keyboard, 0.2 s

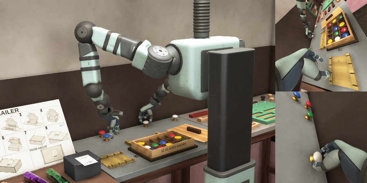R 30 641 2014, 1 100 0, -97 1 26, 21, tips 13 16 105, 13 63 105, 5 37 62, -8 33 55. L -118 540 1521, -1 100 -1, -30 -1 -95, 23, tips 12 -15 104, 12 -64 105, 5 -36 62, -8 -34 55. Base. Camera 1451, -1 22 97, 100 3 0

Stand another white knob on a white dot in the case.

R> x3 thumb 0 -2 -1 index 0 1 0 L> x1
